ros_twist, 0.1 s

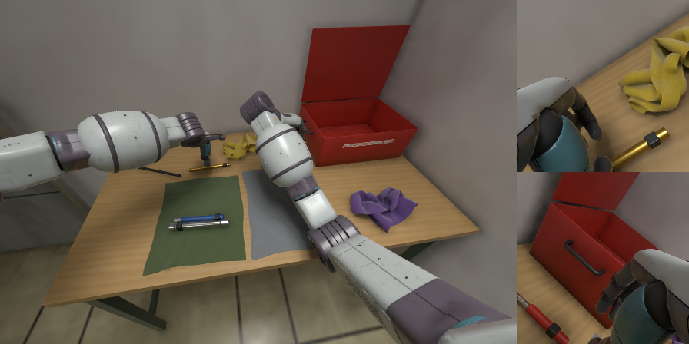R 828 -282 931, 5 -20 -98, 26 -94 21, 34, tips 21 31 153, 30 85 154, 6 85 154. L 874 58 860, 0 0 -100, -100 2 0, 12, tips 24 -35 133, 26 -82 135, 8 -54 93. Base. Head -12 45. Camera 206 -17 1420, 69 -15 -71, -21 -98 0

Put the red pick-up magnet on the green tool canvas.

right_twist: {linear: {x: 0.108, y: -0.017, z: -0.055}, angular: {x: 0.04, y: 0.00, z: -0.39}}
right_gripper: {position: 0.034}
right_thumb: {thumb_x: 0.000, thumb_y: 0.000, thumb_z: 0.000}
right_index: {index_x: 0.000, index_y: 0.000, index_z: 0.000}
right_middle: {middle_x: 0.000, middle_y: 0.000, middle_z: 0.000}
left_twist: {linear: {x: -0.001, y: 0.001, z: -0.007}, angular: {x: 0.00, y: 0.00, z: 0.00}}
left_gripper: {position: 0.012}
left_thumb: {thumb_x: 0.000, thumb_y: 0.000, thumb_z: 0.000}
left_index: {index_x: 0.000, index_y: 0.000, index_z: 0.000}
left_middle: {middle_x: 0.000, middle_y: 0.000, middle_z: 0.000}
cmd_vel: {linear: {x: 0.000, y: 0.000}, angular: {z: 0.00}}
head: {pan: 0.00, tilt: 0.00}
